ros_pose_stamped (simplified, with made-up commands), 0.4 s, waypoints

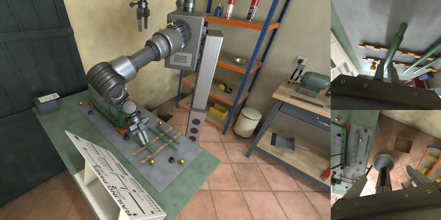R 361 -138 506, 0 0 -100, 0 -100 0, 110. L 157 477 63, -46 26 -85, -55 -84 4, 11. Base. Camera -37 1026 710, 14 -79 -60, -98 -21 6
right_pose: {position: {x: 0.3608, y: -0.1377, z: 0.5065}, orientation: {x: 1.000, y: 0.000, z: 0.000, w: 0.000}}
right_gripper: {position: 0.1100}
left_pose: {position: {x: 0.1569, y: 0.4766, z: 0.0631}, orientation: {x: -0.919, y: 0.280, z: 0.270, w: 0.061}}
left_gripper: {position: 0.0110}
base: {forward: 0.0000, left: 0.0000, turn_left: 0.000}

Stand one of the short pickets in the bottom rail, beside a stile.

right_pose: {position: {x: 0.3609, y: -0.1386, z: 0.5063}, orientation: {x: 1.000, y: 0.000, z: 0.000, w: 0.000}}
left_pose: {position: {x: 0.2235, y: 0.3463, z: 0.1149}, orientation: {x: -0.895, y: 0.405, z: 0.160, w: -0.096}}
left_gripper: {position: 0.0000}
base: {forward: 0.0001, left: 0.0000, turn_left: 0.000}
